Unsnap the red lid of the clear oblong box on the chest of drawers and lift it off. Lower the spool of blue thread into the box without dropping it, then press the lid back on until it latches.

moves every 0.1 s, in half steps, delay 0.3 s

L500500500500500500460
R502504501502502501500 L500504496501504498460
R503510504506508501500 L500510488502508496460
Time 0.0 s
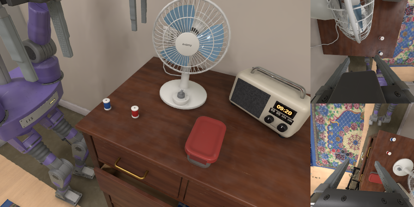C540 R455543327500600500532500595080e383532364 L489556424500600500468500405080e398522458

R506518506511514501500 L499518477502516492460
R510528507516520504500 L498526467503524490472
R511534508519526506500 L498532458505530487500
R513538509521530507500 L501536453506532485500
R512538511522530505500 L501538453506534485500
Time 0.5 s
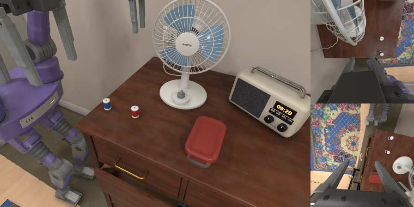C540 R456546328499600506539495592080e382532364 L489559420504600501460503409040e396521459

R514538512522530505500 L503540454504534484500
R515538510522528505500 L503540452504532484500
R515538510524528506500 L508542452505532482500
R516540509524530506500 L512544452505532482500
R516540509522530505500 L515546451505532482500
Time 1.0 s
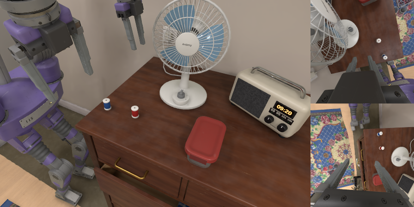C540 R460558331499596529565479573080e380531362 L489571406521598502433516428034e388518459

R516538509522528505500 L516548450504530480500
R516538509522528505500 L519548449505530478500
R516540509522530505500 L521548450504530480500
R517540507524530506500 L523550449504530480500
R517538507525528504500 L523548449505530478500
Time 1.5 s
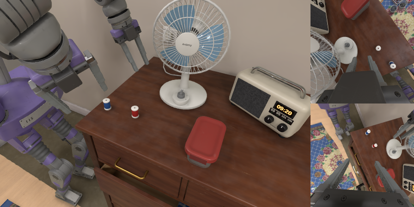C540 R465569334505587549583469546080e378531361 L493584393539592498419533452034e387518458

R518540505523528503500 L524544447505530478500
R518540505522528505500 L527542446504530480500
R520540504522528505500 L531540447505530478500
R526542503524528506500 L536536447506530476500
R530544500524528506500 L537534445507528479500
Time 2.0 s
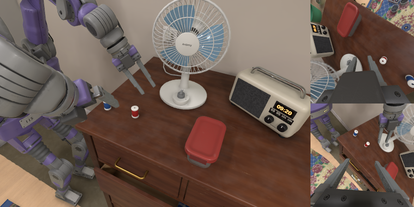C540 R470580336517575564593467514080e377530359 L499597378555583488417552478034e390520453

R533546498522528505500 L542530443508528477500
R539546496522530505500 L545526443506528476500
R545548493524530506500 L547524443506526476500
R551552489524528506500 L548522442507526474500
R560554485524528506500 L548522442508526477500
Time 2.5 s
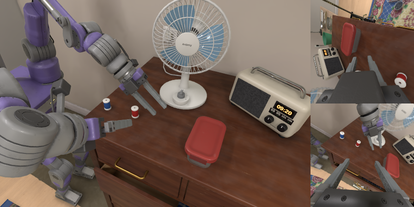C540 R478592335533561572594472481080e379534355 L510606362567570476428570503034e398526445

R568556484524528506500 L546520445507526479500
R570558484522528505500 L537516457506520481500
R571560482522528505500 L525510470503514486500
R568556480522528505500 L514504483502508492500
R564554483522526505500
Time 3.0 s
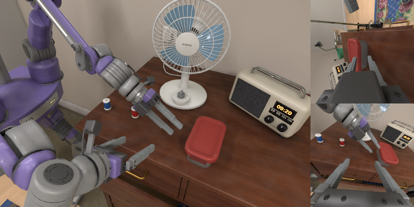C540 R495607331550546574586485451080e388546348 L522611347574557464448582523034e407535436

R553544486519522503500
R537530491512516502500
R519516494506508501500
R506506497
hold
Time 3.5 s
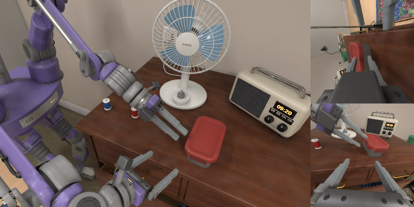C540 R510620327563535570575499433080e395558343 L523612345575555462452584525034e409537434

hold
L501502498
L509508496
L518514492
L522514489
L522510489
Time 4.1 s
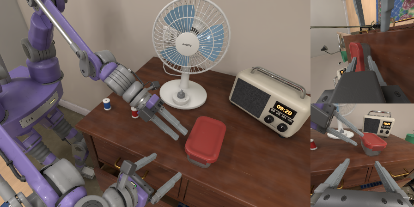C540 R511621326564534569573500432080e396561343 L523612345575555462452584525034e409537434

L521506491
L518506492
hold
L503500499
hold
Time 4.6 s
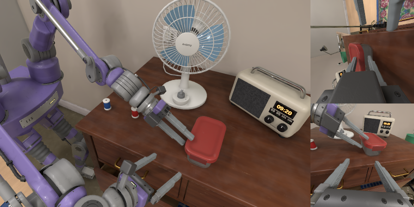C540 R511621326564534569573500432080e396561343 L529615342575555462451584525034e413543431

hold
L500500500500500500466
hold
hold
hold
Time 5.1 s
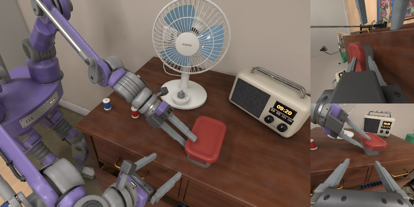C540 R511621326564534569573500432080e396561343 L530615342575555462451584525034e413543431

hold
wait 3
L498502499500502500500
L494500503500506500500
L486500508500510500500
L476502514499516502500
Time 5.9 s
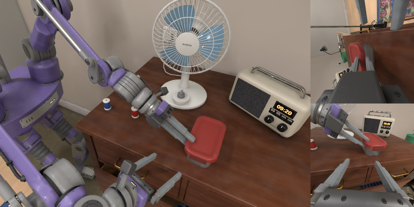C540 R511621326564534569573500432080e396561343 L530615342575554462452584525019e413543431

L469502519500522500500
L465502522500526500500
L465502522499526502500
L474502518499520502500
L484502509499512502500
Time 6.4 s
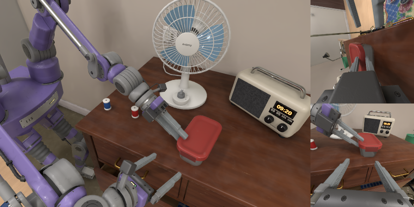C540 R511621326564534569573500432080e396561343 L523615346567554449457584533019e411537437

L493502505501506503500
hold
hold
hold
R509508509500502500500
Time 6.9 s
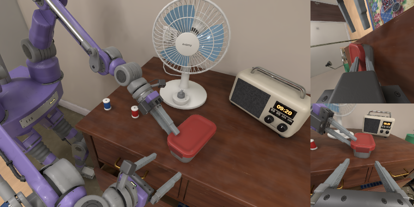C540 R511621326564534569573500432080e396561343 L519615349561555442461584538019e409534441

R516516520
R526522532
R531524540
R530516537
R528508531
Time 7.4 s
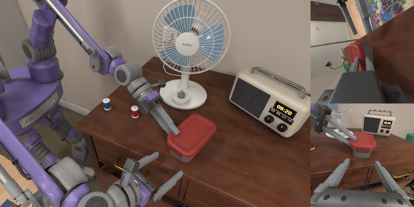C540 R515624330565534568573500431080e398562344 L519615349561555442461584538019e409534441

R526502528
R526500528
R526500528
R527502526
R523502524
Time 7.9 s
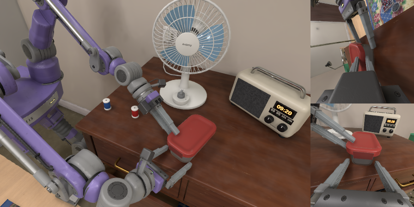C540 R522626339565534568573500431080e402565347 L519615349561555442460584538019e409534441

R518500521
R510500510
hold
R500500500
hold
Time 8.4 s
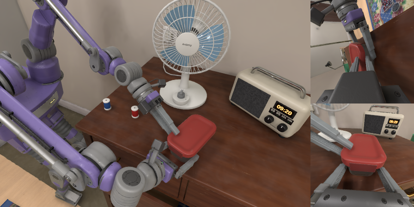C540 R528626345565534568573500431080e404567350 L519615349561555442460584538019e409534441

R500500500500502500460
R500500500500502500460
R500500500500500500460
R502500501500500500490
R500500500500500500490
R500500500500500500490
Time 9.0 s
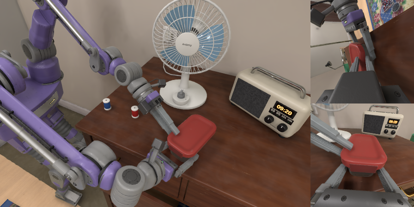C540 R528626345565534568572500431076e404567350 L519615349561555442461584538019e409534441

hold
hold
L501500498
R500502500 L501498498
R500504500 L500494500
L500492500
R500506500 L500492500
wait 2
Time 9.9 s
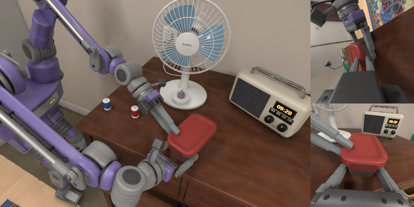C540 R528626345565534568572500431076e404567350 L519614349561555442460584538019e409534441

L501498498494500494500
R503504499 L500498500491500491500
R502502501 L500500500487500486500
L499500502485500482500
L494500506488500484500
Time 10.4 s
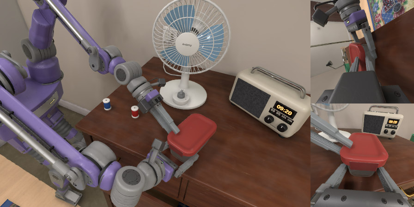C540 R528626344565534568572500431076e404567350 L519614349562551441463586535019e409534441

R500500500 L490498510491500488500
L486480513491500491500
L483462514494500494500
L484458512496500495500
L491466509
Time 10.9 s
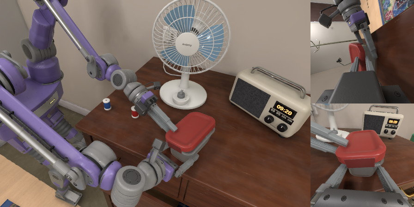C540 R528626345565534568572500431076e404567350 L517612351568536436474593524019e408533442

L495480504
L500494500498500499500
hold
L500500500
R500500500500500500510 L500498500
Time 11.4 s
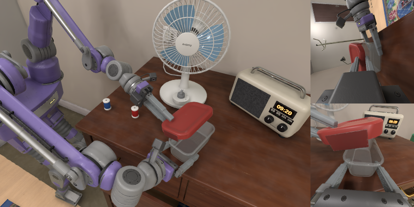C540 R528626345565534568572500431076e404567350 L515604353569533435476594522019e404529445

L506492497
L518482492
L533468486
L543454480
L552444476
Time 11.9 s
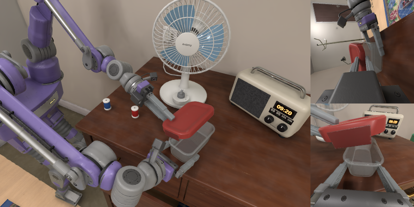C540 R528626344565534568572500431080e404567350 L516603352569532435476595522019e405529445

R498500499 L557440474
R490500490 L556442476
R478500477 L550450479
R467498464 L535462485
R458498459 L522476489
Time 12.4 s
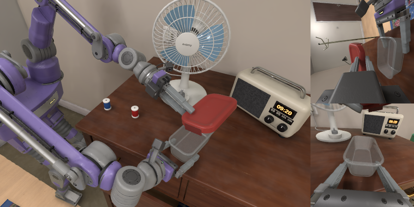C540 R527626344565534568572500431080e404566350 L531588345568533435476594522019e409533443

R446496473499498502500 L510488494
R437492498496498503500
R429488530494498506500
R423486554492496507500
R420484563492496507500
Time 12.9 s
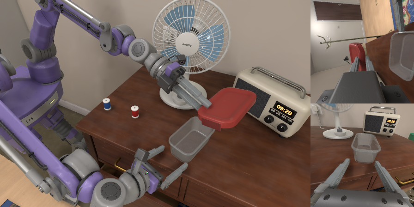C540 R516625337565535568572500431080e400562347 L537582343569533435476595522019e411535441

R421486566494496506500
R421486566494496506500
R419484565492496507500
R420484563492496507500
R422486564493496508500
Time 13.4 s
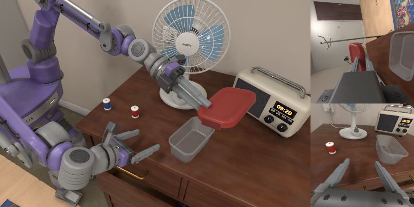C540 R493621354561543567574500433080e386537358 L536582343569532435476595522019e411535441

R422486564493496508500
R420484563493496505500
R419484565493496505500
R422486564494496506500
R426486560494496506500
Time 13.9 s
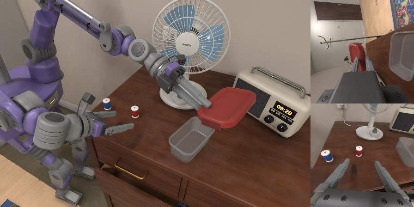C540 R471617372556552565576499435080e369522371 L536582343569532435476595522019e411535441

R432486554494496506500
R448490540495496504500
R467494527496498503500
R484498512
hold
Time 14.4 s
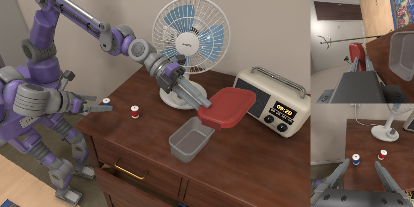C540 R452613388551558563578500437080e350515382 L536582343569532435476595522019e411535441

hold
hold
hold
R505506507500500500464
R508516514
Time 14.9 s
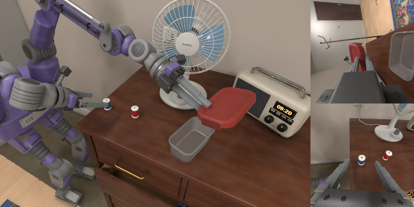C540 R450613390551559563578500437080e348514383 L536582343569532435476595522019e411535441

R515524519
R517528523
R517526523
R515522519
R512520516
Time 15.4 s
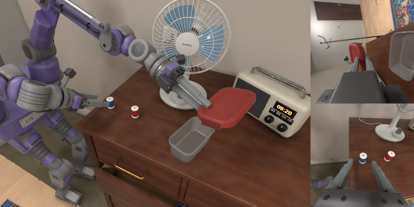C540 R453618394551559563578500438044e353515381 L536582343569532435476595522019e411535441

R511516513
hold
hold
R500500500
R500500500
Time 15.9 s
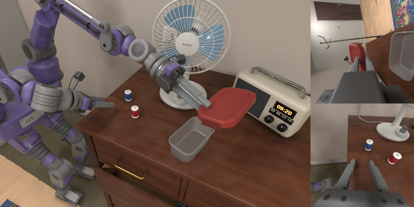C540 R457622398551559563578500438044e358517380 L536582343569532435476595522019e411535441

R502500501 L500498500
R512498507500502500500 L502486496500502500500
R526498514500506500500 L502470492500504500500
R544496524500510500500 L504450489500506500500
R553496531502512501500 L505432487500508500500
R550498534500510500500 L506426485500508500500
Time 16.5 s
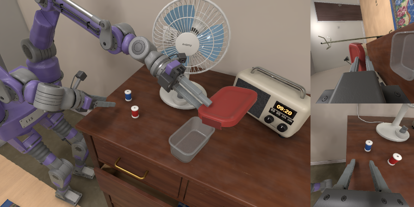C540 R460622399552559562577500436044e359517380 L537579342568533434476595522019e411535441

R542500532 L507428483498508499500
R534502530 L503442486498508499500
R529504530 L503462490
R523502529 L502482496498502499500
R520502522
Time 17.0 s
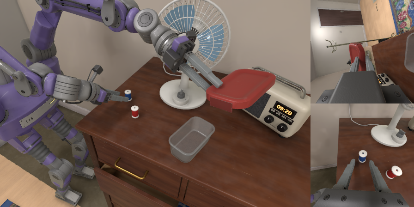C540 R472622407556559558572500431044e365519381 L538561338562533429478594524019e413537440

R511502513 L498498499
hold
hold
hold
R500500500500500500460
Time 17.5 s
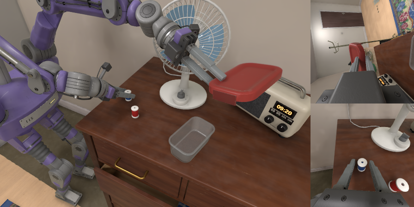C540 R477622412556559558572500431044e368520382 L538558337562532428478595524019e413538440

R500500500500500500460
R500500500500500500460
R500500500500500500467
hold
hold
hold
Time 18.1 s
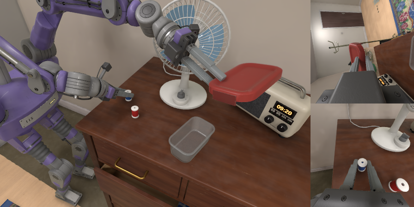C540 R477622412556559558572500431027e368520382 L538558337562532428478595524019e413538440

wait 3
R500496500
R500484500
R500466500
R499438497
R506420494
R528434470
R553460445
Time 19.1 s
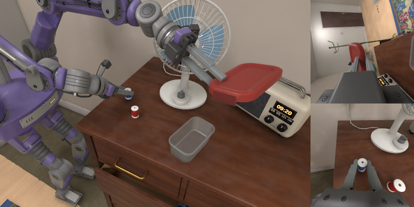C540 R477617412556559558572500431026e361518382 L538558337562532428478595524019e413538440

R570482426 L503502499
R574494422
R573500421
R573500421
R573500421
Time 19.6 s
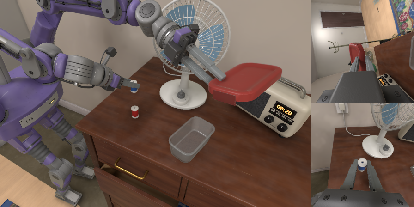C540 R488604399556559559573500431026e367520379 L538558337562532429478595524019e413538440

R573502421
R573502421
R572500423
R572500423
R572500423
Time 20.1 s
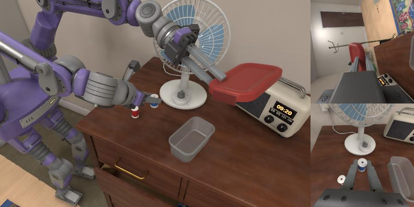C540 R508604377555559559573500431026e384531370 L538558337562532429478595524019e413538440

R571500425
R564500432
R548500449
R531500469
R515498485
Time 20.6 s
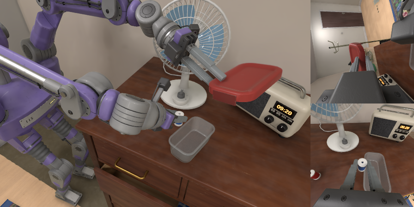C540 R527604355555559559573500431026e400552359 L538558337562532429478595524019e413538440

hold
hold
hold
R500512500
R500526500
